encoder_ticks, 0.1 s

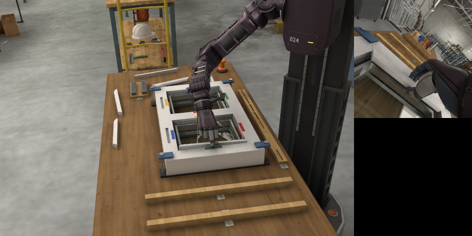R joints 36 37 -44 88 65 -49 -19, 548 -113 924, 11 14 -98, 68 72 17, 14, tips 12 25 104, 19 52 105, 5 51 105, -9 36 47, -18 35 42. Torso joints 765. Base. Camera 1432 483 1675, -65 -55 -52, -62 78 -5
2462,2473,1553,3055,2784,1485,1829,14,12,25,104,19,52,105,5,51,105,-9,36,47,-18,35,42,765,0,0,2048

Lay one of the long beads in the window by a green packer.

2462,2472,1552,3053,2785,1485,1828,16,12,23,104,19,54,105,5,53,105,-9,36,47,-18,35,42,765,0,0,2048
